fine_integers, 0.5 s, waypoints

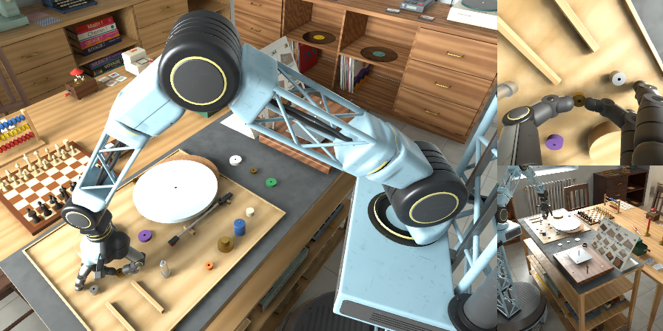R 739 219 846, 0 0 -100, 91 42 0, 16, tips 0 -22 158, 30 101 174, 0 17 161, -30 99 174. Base. Camera 223 590 1709, 25 -70 -67, -95 -32 -1
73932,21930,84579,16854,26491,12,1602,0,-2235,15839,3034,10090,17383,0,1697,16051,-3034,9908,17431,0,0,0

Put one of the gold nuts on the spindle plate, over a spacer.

69698,14138,88949,18570,25386,-7,137,0,-1536,15440,3034,9398,17596,0,697,15512,-3034,9408,17631,-13,0,1
